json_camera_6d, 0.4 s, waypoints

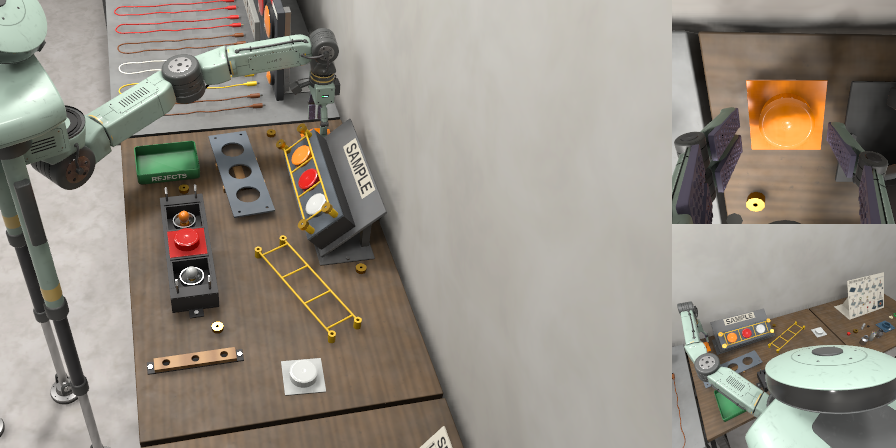R -45 -275 2245, -6 72 69, 23 69 -69, 77. Base. Camera 1423, 6 -72 -70
{"arm": {"position": [-0.045, -0.275, 2.245], "rotation": [0.971, -0.120, 0.207, 0.232, 0.685, -0.691], "gripper": 0.077}, "base": [0.000, 0.000, 0.000]}

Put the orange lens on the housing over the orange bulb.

{"arm": {"position": [-0.049, -0.250, 2.264], "rotation": [0.971, -0.120, 0.207, 0.232, 0.685, -0.691], "gripper": 0.077}, "base": [0.000, 0.000, 0.000]}
